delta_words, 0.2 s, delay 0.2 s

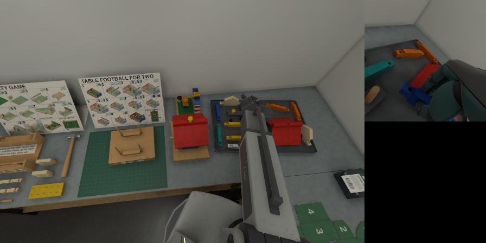R 450 825 523, 14 99 2, 97 -14 21, 13, tips 15 33 121, 23 61 123, 6 62 122, -8 29 64, -17 31 56. Base. Head 29 59. Camera 896, 0 86 52, 100 0 0

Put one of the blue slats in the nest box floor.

R left 56 up 47 away 4 tipnear 3 ccw 17 close 13t502519492i498489497m499491496r500500499l500500501 B500500500 E499500
